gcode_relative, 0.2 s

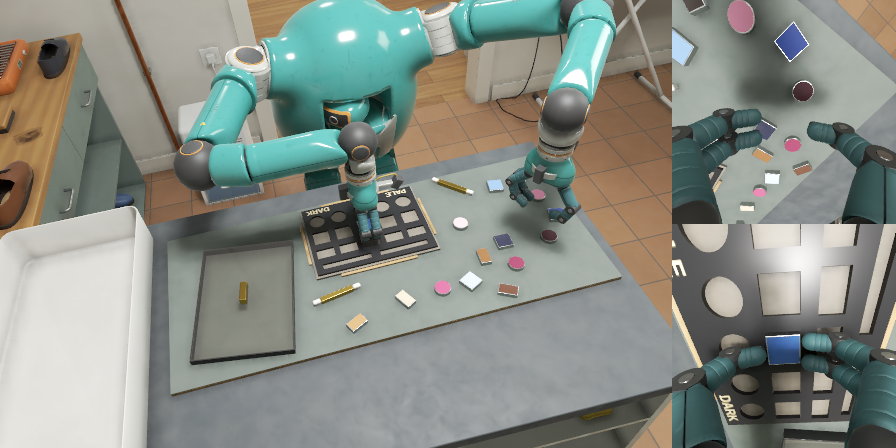R 436 -65 21, 0 0 -100, 100 0 0, 32, tips 0 -25 129, 12 24 130, -12 24 130. L 557 257 88, 0 0 -100, 87 50 0, 42, tips 0 30 130, 12 -28 130, -12 -28 130. Base. Camera 1187 -213 877, -67 8 -74, 22 97 -10

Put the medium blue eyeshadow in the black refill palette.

T1 G91 G1 X0.0 Y-0.1 Z2.9 A0.0 B0.0 C0.0 S36.7
T2 G91 G1 X0.0 Y0.0 Z0.0 A0.0 B0.0 C0.0 S41.9
